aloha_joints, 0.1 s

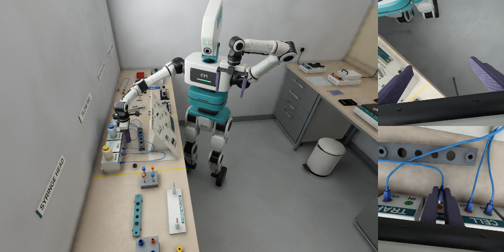R joints 66 36 -56 62 64 -97 75, 582 -334 49, 0 0 -100, 83 56 0, 13. L joints -12 138 52 108 -35 98 -129, 306 213 409, 0 0 -100, 0 100 0, 128. Torso joints 402. Base. Camera 1316 442 985, -70 -33 -63, -43 90 2
[-0.209, 2.413, 0.913, 1.893, -0.604, 1.709, -2.249, 1.00, 1.149, 0.631, -0.975, 1.081, 1.111, -1.691, 1.302, 0.10, 0.402, 0.000, 0.000, 0.000]

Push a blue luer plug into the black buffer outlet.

[-0.209, 2.413, 0.913, 1.893, -0.604, 1.709, -2.249, 1.00, 1.152, 0.631, -0.975, 1.074, 1.112, -1.690, 1.296, 0.00, 0.402, 0.000, 0.000, 0.000]
